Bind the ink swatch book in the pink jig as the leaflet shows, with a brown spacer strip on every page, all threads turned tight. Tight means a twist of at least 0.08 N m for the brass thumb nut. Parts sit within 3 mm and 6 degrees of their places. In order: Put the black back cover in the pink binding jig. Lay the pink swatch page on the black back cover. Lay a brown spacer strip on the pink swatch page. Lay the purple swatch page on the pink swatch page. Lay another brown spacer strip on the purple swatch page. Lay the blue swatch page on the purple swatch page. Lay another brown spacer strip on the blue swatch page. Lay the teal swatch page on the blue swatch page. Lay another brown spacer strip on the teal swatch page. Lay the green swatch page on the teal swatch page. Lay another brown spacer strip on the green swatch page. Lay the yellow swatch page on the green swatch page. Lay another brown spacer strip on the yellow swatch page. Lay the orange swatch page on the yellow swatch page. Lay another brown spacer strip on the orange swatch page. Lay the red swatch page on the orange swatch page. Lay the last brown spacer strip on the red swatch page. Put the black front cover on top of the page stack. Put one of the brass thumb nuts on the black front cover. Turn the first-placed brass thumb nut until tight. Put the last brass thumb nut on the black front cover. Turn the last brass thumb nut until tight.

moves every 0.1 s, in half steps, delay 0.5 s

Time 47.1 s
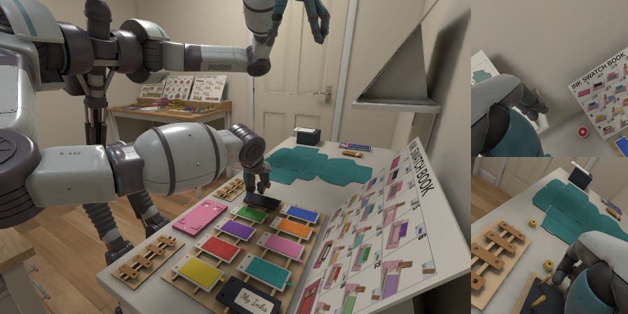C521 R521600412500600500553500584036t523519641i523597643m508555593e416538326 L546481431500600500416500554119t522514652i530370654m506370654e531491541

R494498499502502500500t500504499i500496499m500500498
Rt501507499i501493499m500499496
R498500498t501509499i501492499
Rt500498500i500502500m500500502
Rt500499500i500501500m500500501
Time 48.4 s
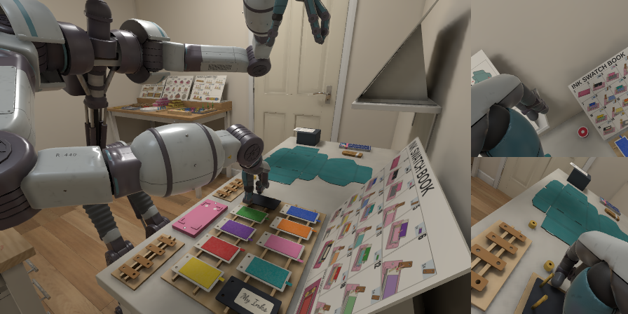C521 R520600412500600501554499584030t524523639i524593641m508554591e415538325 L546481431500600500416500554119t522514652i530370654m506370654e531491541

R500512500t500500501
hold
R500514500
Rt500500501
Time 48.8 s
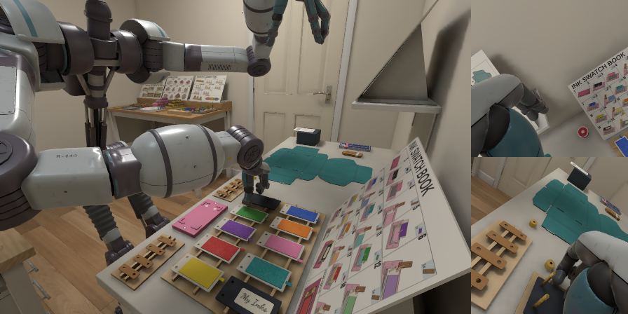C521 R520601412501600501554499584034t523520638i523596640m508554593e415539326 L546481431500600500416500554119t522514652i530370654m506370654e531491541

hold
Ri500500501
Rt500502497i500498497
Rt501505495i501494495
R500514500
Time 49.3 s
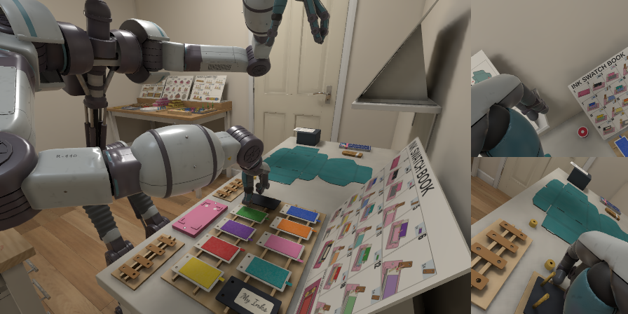C521 R520601412501600501554499584034t523521638i524596640m508554593e415539326 L546481431500600500416500554119t522514652i530370654m506370654e531491541

Rt501504498i501495498
Rt500500502i500498500
Rt500503502i501495500m500500497
Rt500505501i501492499m500499496
Rt500504501i501495499
Rt499503501i500496499m500500496
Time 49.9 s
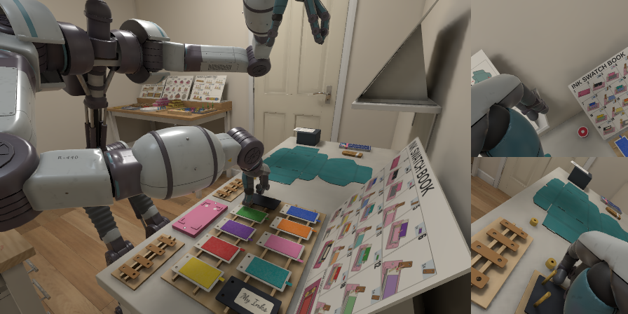C521 R520602412500600501554499584030t524523634i524594636m508554593e415539326 L546482431500600500416500554119t522514652i530370654m506370654e531491541

Rm500500496
hold
Rm500501498
hold
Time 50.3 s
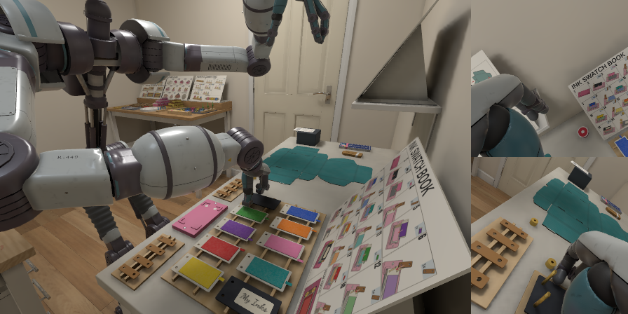C521 R520602412500600501554499584030t524523635i524593636m508554590e415539326 L546481431500600500416500554119t522514652i530370654m506370654e531491541

hold
R500504498
R500502498
R500496500
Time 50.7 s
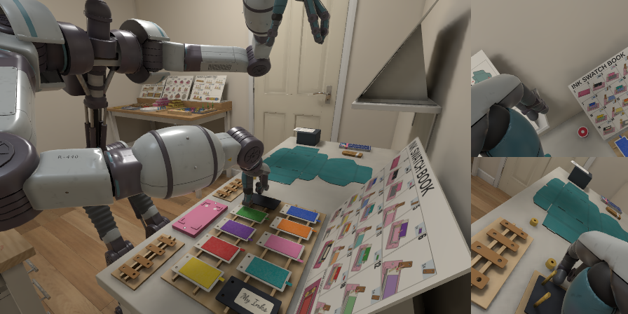C521 R520602412500600501554499584030t524523636i524593636m508554585e415539326 L546481431500600500416500554119t522514652i530370654m506370654e531491541

R498490498502502500500
R489474495502520500500
R479462490500542500500
R462464486498554500500t500503499m500500499
R450474481500556500500
R444486477500556500500
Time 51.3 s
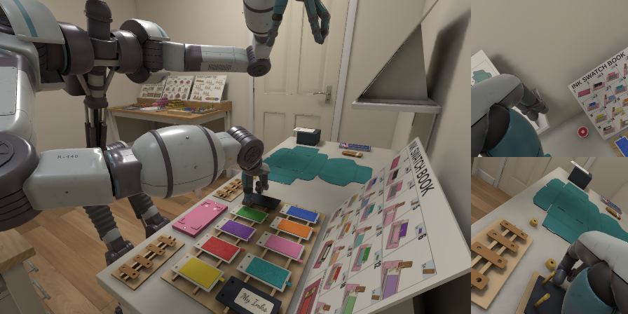C521 R520601412500600501554499584030t523523637i524593636m508555585e415539326 L547482431500600500416500554119t522514652i530370654m506370654e531491541

R444496477500558502500
R444500477498558502500
R444502477498558502500
R444500477498558500500e452532505
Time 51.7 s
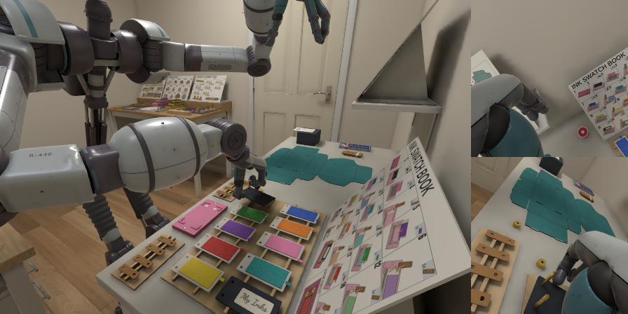C521 R514594410500600501577499564030t523523637i524593636m508555584e408538322 L546481431500600500416500554119t522514652i530370654m506370654e531491541

R442502478498558502500
R442502478496556502500
R442504478496556502500
R446508477496556502500
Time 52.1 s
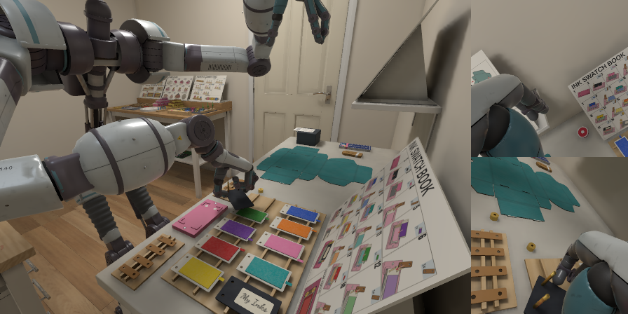C521 R502593405500600501596500527030t523523637i524593636m508555584e394544319 L546481431500600500416500554119t522514652i530370654m506370654e531491541

R450514481498554504500e482534522
R463520488498544504500
R479522492496532502500
R490520497496518502500
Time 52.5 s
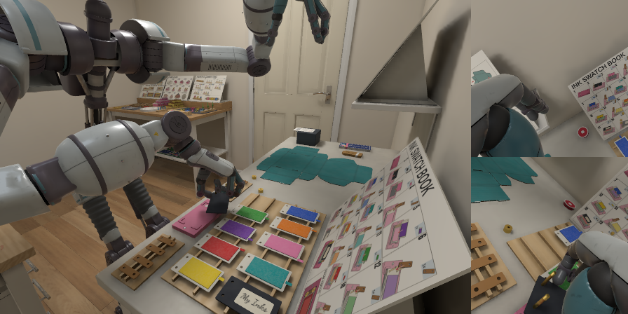C521 R490593400500600501599500485030t523523637i524593636m508555584e384551321 L546481431500600500416500554119t522514652i530370654m506370654e531491541

R496512500498508502500
hold
R500502500498500502500
R500500500498500502500
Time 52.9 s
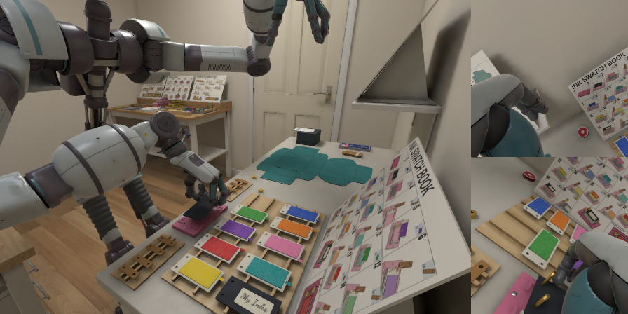C521 R481596396500600502587501451030t523523637i524593636m508555584e378558325 L546481431500600500416500554119t522514652i530370654m506370654e531491541

hold
hold
R505506506503502494500
R507510509505502485500
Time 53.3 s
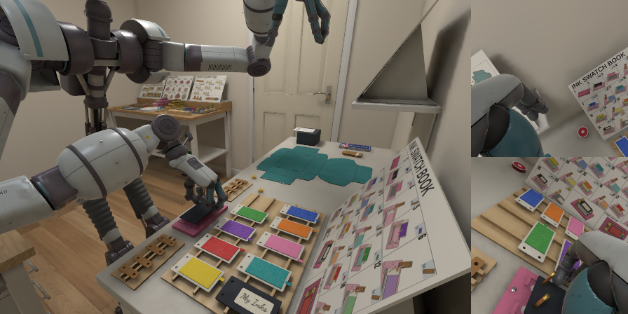C521 R480598396500600501584500446030t523523637i524593636m508555584e378561327 L546481431500600500416500554119t522514652i530370654m506370654e531491541

R505512508504502483500
R500508502502502484500
R498506500
R500506500502500496500
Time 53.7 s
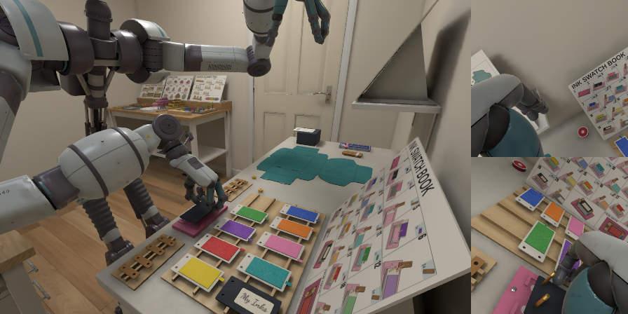C521 R480598396500600500584501446030t523523637i524593636m508555584e379561327 L547481431500600500416500554119t522514652i530370654m506370654e531491541

R500504498
R498504496498500500500
R498502496
R498502498498500502500t500505498m500500498
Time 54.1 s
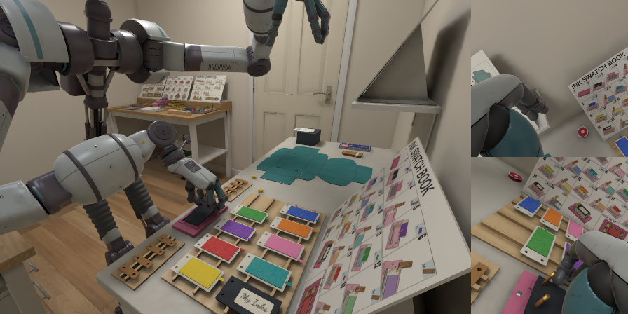C521 R482600397511599503583493445030t523523637i524593636m508555584e374563328 L546481431500600500416500554119t522514652i530370654m506370654e531491541

R500502498496500502500i501495499
R500504500494500505500t500506498m500501497e514496499
R500506500494500505500m500501497e514498499
R500504500496500502500
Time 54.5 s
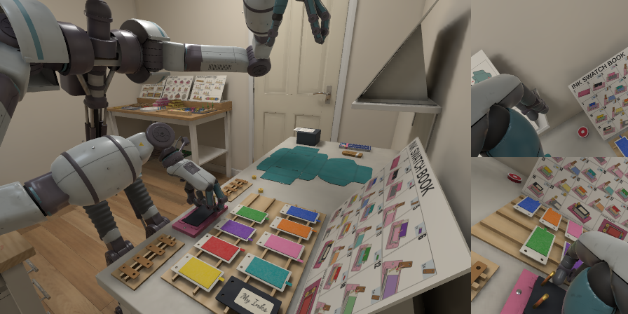C521 R481600397511599503583492445030t523523637i524593636m508555584e372563328 L547482431500600500416500554119t522514652i530370654m506370654e531491541

R498502502498502502500m500500498
R498502502
R496502502500502500500
R496502502
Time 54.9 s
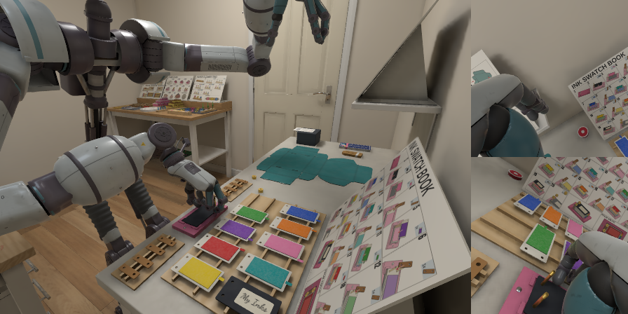C521 R481601397509600500583492445030t524523636i524593636m508555581e374563328 L546481431500600500416500554119t522514652i530370654m506370654e531491541

R498502502502500504500
R500504502505500508500
R500504502507500509500
R502506500507500509500
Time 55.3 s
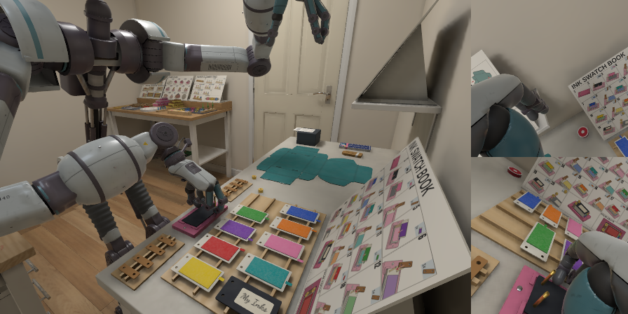C521 R481601397508600499583493444030t524524636i525594637m508556579e376564329 L546481431500600500416500554119t522514652i530370654m506370654e531491541

R502506500505498508500
R502502502502498502500
hold
hold
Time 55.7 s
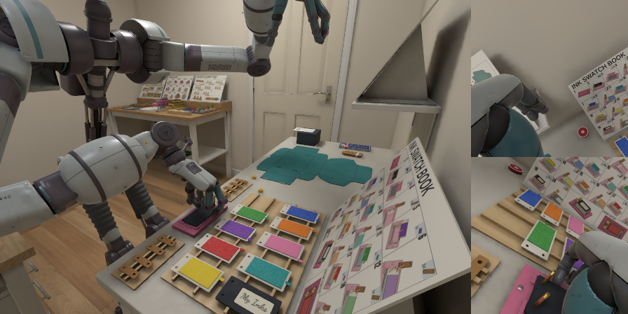C521 R481601397505600501582496444030t523524636i524594636m508556579e376564329 L546481431500600500416500554119t522514652i530370654m506370654e531491541

R500500500
hold
hold
hold
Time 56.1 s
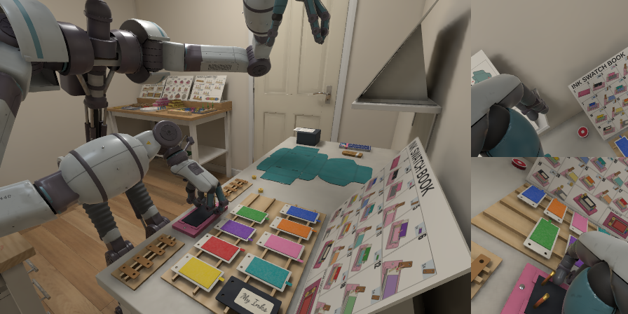C521 R481602398502600503583500444031t523523636i524593636m508556579e377564329 L546482431500600500416500554119t522514652i530370654m506370654e531491541

Rt501505499
Rt500502500i500498500
Rt500500501i500500501
Rt500499501i500501501
Rt499499501i499502502
Rt498499502i499502503
Rt498499502i499502503
Rt498499502i499503503
Rt499499502i500504503
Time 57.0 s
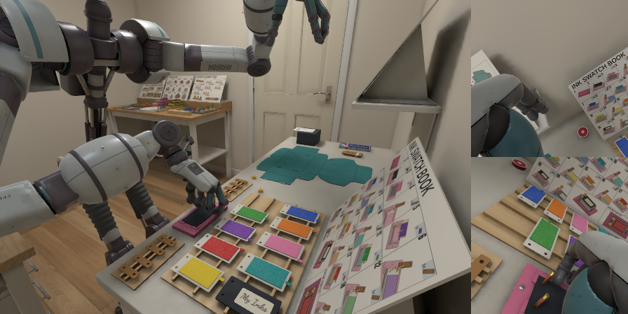C521 R481602398502600504583501444031t523523636i524593637m508556579e377564329 L546481431500600500416500554119t522514652i530370654m506370654e531491541

R500504498t499498502
R502500500
R502484500i499504502
R502462500t500498501i499504501
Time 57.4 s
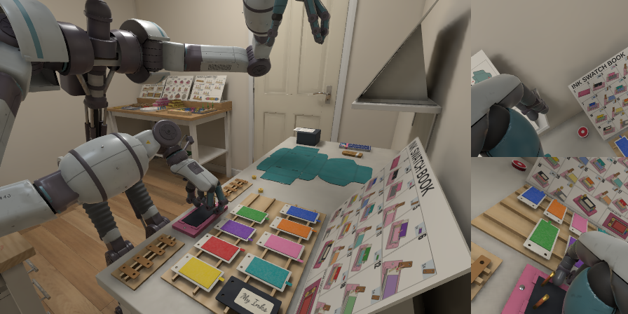C521 R481601398502600503583500444032t522522638i524593639m508556579e377564329 L546481431500600500416500554119t522514652i530370654m506370654e531491541

R500442498t502500500i500501500m500499504
R500434498t502500499i500499499m500499508e527480487
R515448488500486502500i500498499m500498509e518466476
R534470475500470500500t501500499m500500508e500454464
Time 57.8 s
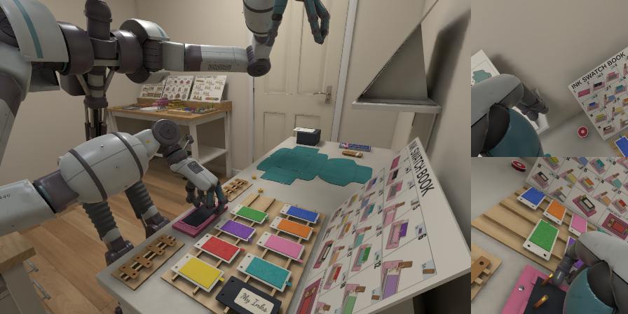C521 R481601398502600503583500444033t521522640i524595641m508556579e377564329 L546481431500600500416500554119t522514652i530370654m506370654e531491541

R550490457500456500500m500500506
R559500448500448500500m500501504
R565498443500444498500
R567498445502442498500m500500501
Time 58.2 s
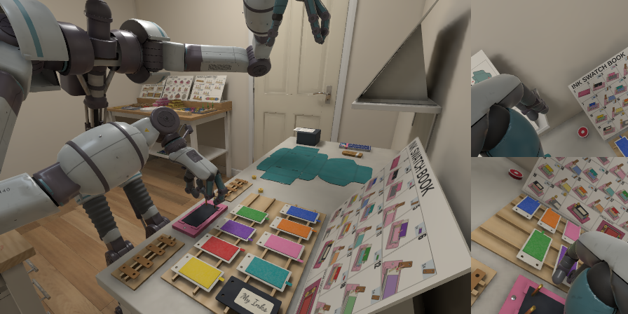C521 R481590398502600504583500444035t522521640i523598641m508554583e380561327 L546481431500600500416500554119t522514652i530370654m506370654e531491541

R567500445502442498500e503442466
R567500443502444498500e511444471
R567500441502444496500e522450478
R567500443502444496500
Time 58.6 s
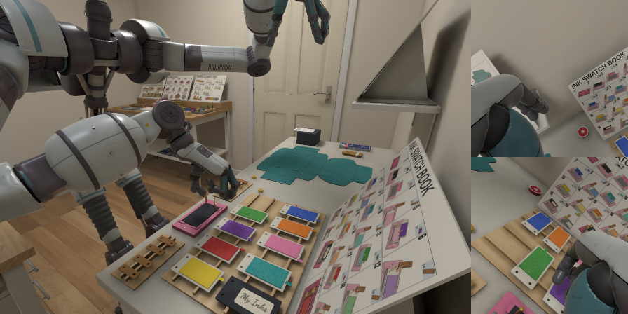C521 R490587390500600503595501470034t523521639i523596641m508554592e380551319 L546482431500600500416500554119t522514652i530370654m506370654e531491541

R567502443502444498500
R567502443502444498500
R565508445500444498500
R561516450500446498500
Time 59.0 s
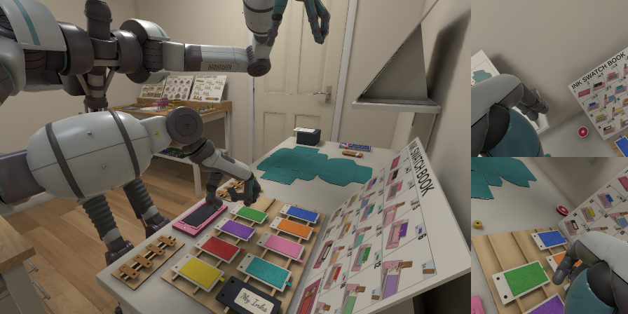C521 R503586379498600501599501511034t523521639i523596641m508554593e382539313 L546481431500600500416500554119t522514652i530370654m506370654e531491541

R550526461500452498500
R533538473500460498500
R517540486498470498500
R507532493498478498500
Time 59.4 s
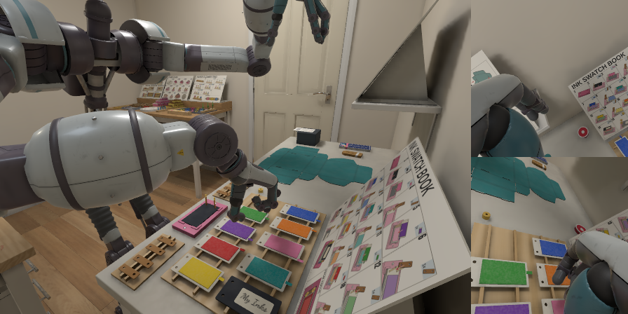C521 R517587367499600501586501550034t523521639i523596641m508554593e391532311 L546481431500600500416500554119t522514652i530370654m506370654e531491541

R502518498498486500500
hold
hold
R503516506e502500504
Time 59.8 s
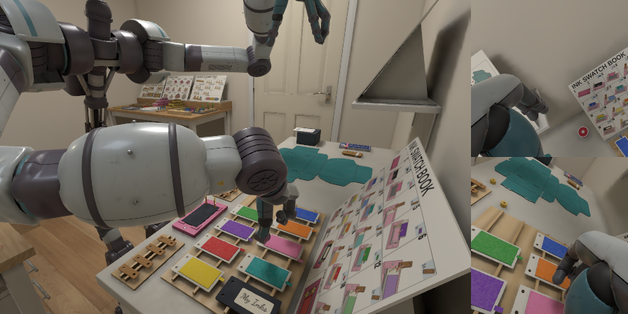C521 R527592359499600501563500577034t523521639i523596641m508554593e404533317 L547482431500600500416500554119t522514652i530370654m506370654e531491541

R505532512e507508507
R505534512e505512510
R503526506500500498500
R502512500
